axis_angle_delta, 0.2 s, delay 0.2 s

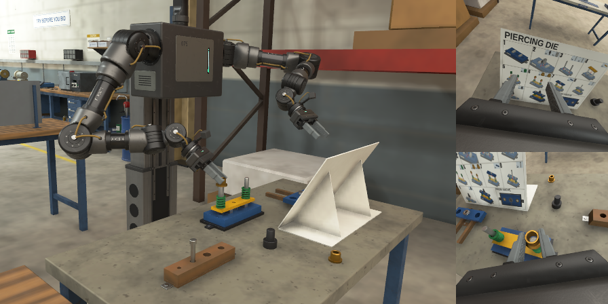R 424 -183 157, 72 29 -63, 38 -93 1, 27. L 582 216 280, 82 -7 -57, -8 -100 0, 60. Camera 1187 -1156 506, -59 78 -21, 79 61 4

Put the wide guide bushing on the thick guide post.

right position: 0.0 0.0 -1.1; gripper: 1.6
left position: 0.0 0.0 0.0
